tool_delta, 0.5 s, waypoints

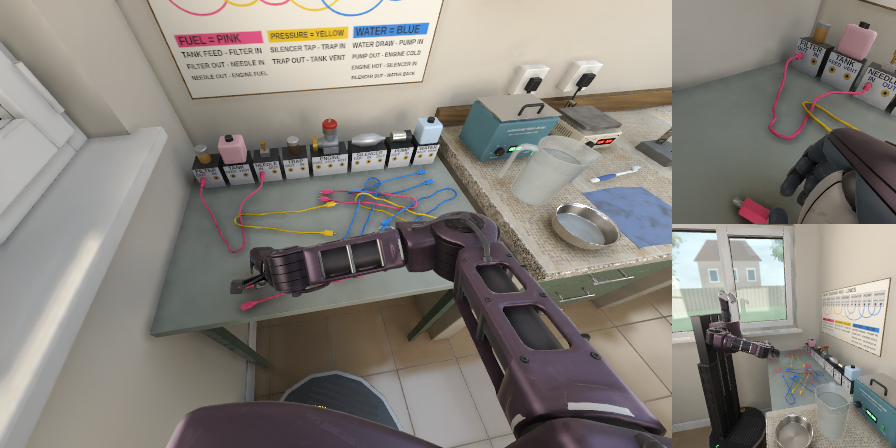R -185 507 242, -38 91 -15, -37 0 93, 5, tips 14 27 91, 15 52 92, 5 37 62, -9 34 55, -18 33 50. Base. Head 14 52. Camera 534, 0 79 62, 100 0 0

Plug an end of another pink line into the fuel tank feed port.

R498498534498500503499t500500500i500500500m500499500r500500500l500500500 B500500500
